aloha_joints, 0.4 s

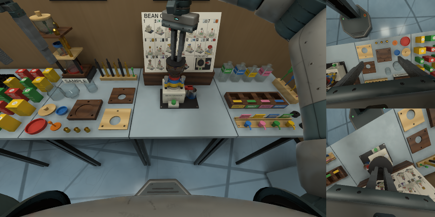R joints 108 19 -91 81 -74 98 -82, 650 -67 259, -1 0 -100, 58 82 0, 20. L joints 130 64 -99 107 -64 111 -134, 479 408 351, 0 0 -100, 0 100 0, 128. Torso joints 677. Base. Camera 131 1 545, 61 -1 -79, -1 -100 0
[2.275, 1.116, -1.723, 1.867, -1.123, 1.934, -2.330, 1.00, 1.877, 0.335, -1.582, 1.414, -1.297, 1.704, -1.430, 0.16, 0.677, 0.000, 0.000, 0.000]

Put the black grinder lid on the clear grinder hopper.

[2.275, 1.116, -1.723, 1.867, -1.123, 1.934, -2.330, 1.00, 1.866, 0.338, -1.587, 1.425, -1.307, 1.692, -1.425, 0.12, 0.677, 0.000, 0.000, 0.000]
